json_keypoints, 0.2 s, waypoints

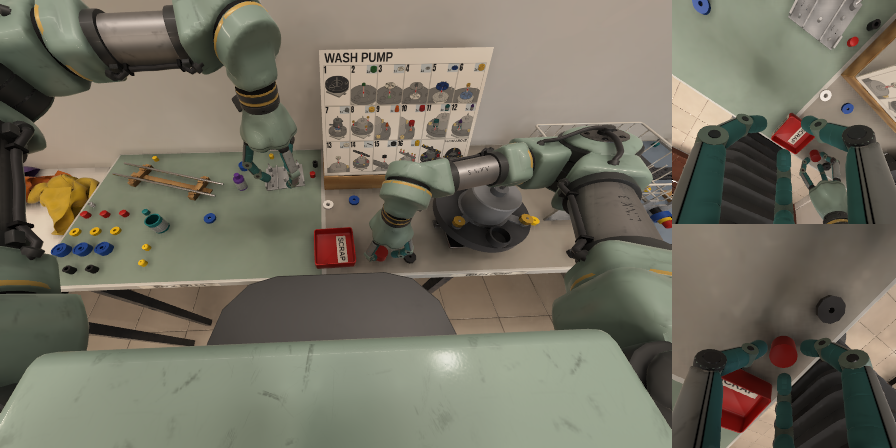R 339 -132 38, 0 0 -100, -99 -10 0, 44, tips 0 -30 147, 26 15 146, -26 15 146. L 441 99 210, 0 0 -100, 94 -34 0, 45, tips 0 31 146, 27 -15 146, -26 -15 146. Base. Camera 96 -3 555, 53 -2 -85, -4 -100 0
{"right": {"points": [339.8, -131.1, 158.3, 371.2, -128.2, 38.1, 307.4, -134.8, 38.4], "thumb": [0.0, -30.2, 146.6], "index": [26.2, 14.6, 146.4], "middle": [-25.8, 15.3, 146.4]}, "left": {"points": [441.6, 99.4, 330.2, 471.9, 87.9, 210.2, 410.7, 110.2, 210.3], "thumb": [0.0, 30.8, 146.4], "index": [26.8, -15.1, 146.4], "middle": [-26.1, -15.2, 146.4]}, "base": [0.0, 0.0, 0.000]}

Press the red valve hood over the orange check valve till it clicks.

{"right": {"points": [339.8, -131.1, 144.7, 371.4, -128.5, 24.6, 307.3, -134.7, 24.8], "thumb": [0.0, -30.5, 146.6], "index": [26.4, 14.6, 146.3], "middle": [-26.2, 15.2, 146.4]}, "left": {"points": [441.9, 100.4, 330.2, 472.1, 88.2, 210.2, 410.5, 110.6, 210.3], "thumb": [0.0, 30.1, 146.7], "index": [26.6, -14.8, 146.3], "middle": [-26.0, -15.1, 146.5]}, "base": [0.0, -0.2, 0.000]}
